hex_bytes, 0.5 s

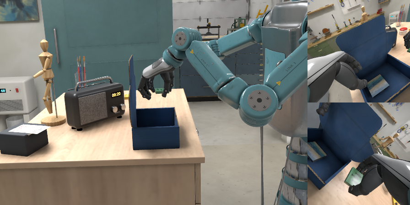R 17 295 1341, -5 100 -1, -99 -5 -14, 51, tips 14 12 125, 21 77 125, 4 78 125. L -2 256 1090, 4 94 35, 100 -2 -7, 34, tips 15 -22 125, 21 -72 126, 4 -72 126. Base. Camera 439, -1 25 97, 100 4 0

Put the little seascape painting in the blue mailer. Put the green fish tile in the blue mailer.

C8E974A1185F7F49869F28127FF7FF8008008008008008007407754EF762C698DDB228007EC7FA80081C80180080C800800800800
